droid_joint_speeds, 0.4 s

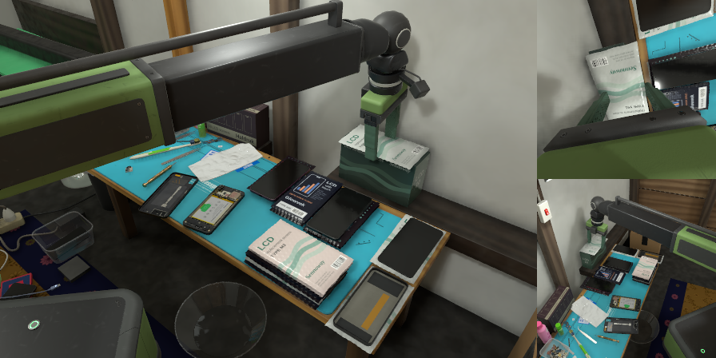R joints 63 317 3 -82 -107, 459 -773 128, 11 -11 -99, -69 71 -15, 76. Torso joints 199. Camera -300 -461 635, 79 -6 -61, -10 -99 -3

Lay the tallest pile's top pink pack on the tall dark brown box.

[0.00, -0.006, 0.00, 0.00, 0.00, 0.28, 0.000]
